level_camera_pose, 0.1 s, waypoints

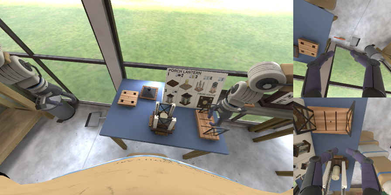R 353 506 225, -1 100 0, -14 0 -99, 20, tips 0 -18 146, 0 18 146. L -411 417 279, -4 99 16, -96 0 -29, 42, tips 0 30 146, 0 -29 147. Base. Camera 709, 0 80 60, 100 0 0
R588627306499600500486500401020t500500500i500500500 L397604320496599516404500471042t500500500i500500500 B500500500

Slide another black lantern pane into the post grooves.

R595628303500600500486500401021t500499499 L397604320495599515404500470042
